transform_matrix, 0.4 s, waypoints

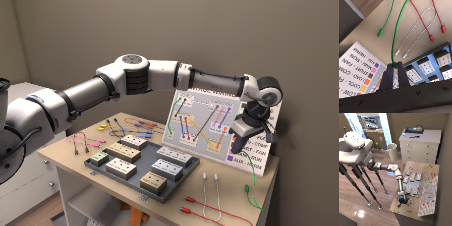R 795 -281 163, 13 29 -95, -92 39 -1, 11. Base. Camera 126 -439 560, 78 49 -39, 53 -85 1
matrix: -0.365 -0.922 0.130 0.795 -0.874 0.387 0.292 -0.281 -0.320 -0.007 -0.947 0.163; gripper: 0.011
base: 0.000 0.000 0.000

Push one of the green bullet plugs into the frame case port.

matrix: 0.213 -0.977 0.002 0.798 -0.977 -0.213 0.007 -0.289 -0.006 -0.004 -1.000 0.226; gripper: 0.000
